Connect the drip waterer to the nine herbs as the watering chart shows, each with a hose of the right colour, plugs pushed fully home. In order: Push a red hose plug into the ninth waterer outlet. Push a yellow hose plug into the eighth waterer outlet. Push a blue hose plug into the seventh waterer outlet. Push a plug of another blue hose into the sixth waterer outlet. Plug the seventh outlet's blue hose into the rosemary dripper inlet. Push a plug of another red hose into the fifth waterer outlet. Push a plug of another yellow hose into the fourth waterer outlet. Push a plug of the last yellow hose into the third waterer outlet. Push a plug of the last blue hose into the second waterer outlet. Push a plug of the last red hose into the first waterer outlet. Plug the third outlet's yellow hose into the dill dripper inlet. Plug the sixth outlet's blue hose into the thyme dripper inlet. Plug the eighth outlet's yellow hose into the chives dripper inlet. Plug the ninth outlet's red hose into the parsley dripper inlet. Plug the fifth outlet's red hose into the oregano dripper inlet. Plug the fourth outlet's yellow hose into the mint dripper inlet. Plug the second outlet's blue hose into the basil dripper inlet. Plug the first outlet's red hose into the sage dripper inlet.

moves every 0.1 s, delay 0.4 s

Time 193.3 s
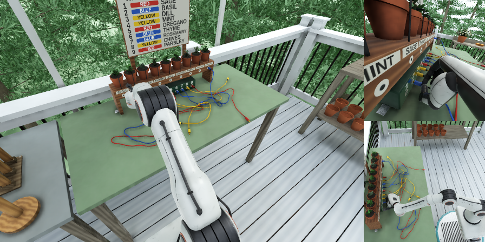C544 R461677473491587548582479554000t523555655i527576657m509562601r486557590l470556581e485576343 E467544

R493499507t502508497i502491496m500500497r500501498l501501498
hold
Rt502509496i502490495m500501498r500501497l501501498
hold
Rt502510495i502489494m500501498r499501498l500500498
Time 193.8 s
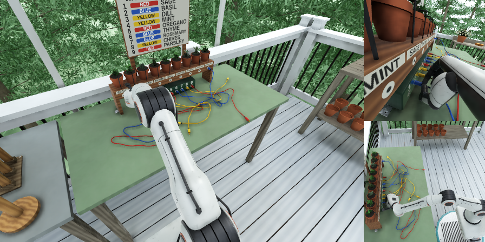C544 R460676475491588548582480553000t523555654i526576657m510562596r486559586l469557578e484578344 E467544

Rt502511495i502488494m500500498r499501498l500501498
R495499503t502507497i501492496m500499501r500500501l501500500
R500499499t501498499i499502498m499499507r500499503l500499502
R501500498t500490500i498511499m499498511r500498509l500499506
R501498498t500488501i498512500m500500508r500499505l500499504
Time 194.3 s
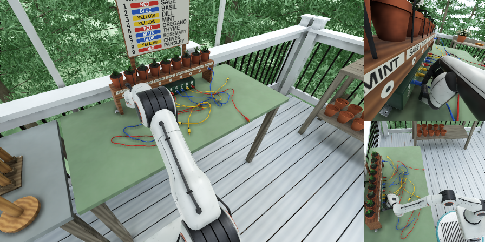C544 R460677475491587548582480553000t524555654i527577657m510563593r486560583l469558575e484578344 E467544

R503482494499504500500m500500506r500500503l500499503
R504462488499510501500t500497500r500500503l500500502
R507454479499517501500l501500502
R511458470498524502500r500500503l501500502
R510459465498527503500r500499502l501500502
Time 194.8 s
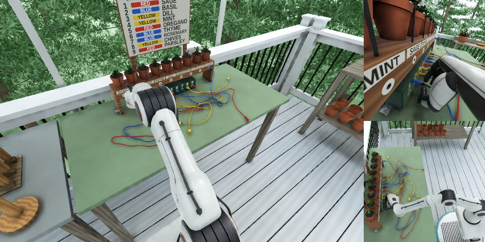C544 R461676473491587548582479553008t524546654i525588656m509562603r486558589l469557579e485576342 E467544

R507458464498527502500l500499502
R506463461498527502500r500499501
R506468457499528503500l501499501
R507477452499528503500
R507487448499527502500l501500501
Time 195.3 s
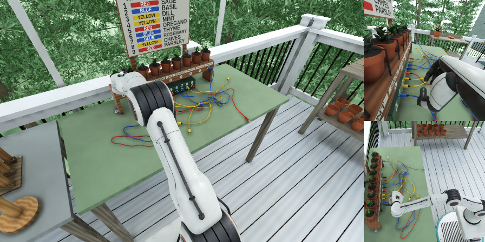C544 R466655462504588548596483523010t524544654i525589657m509561605r486558593l469557582e483569336 E467544

R508495447499527502500
R509499446499528502500
R509505448500528502500
R509512449500528502500
R509523453500528502500
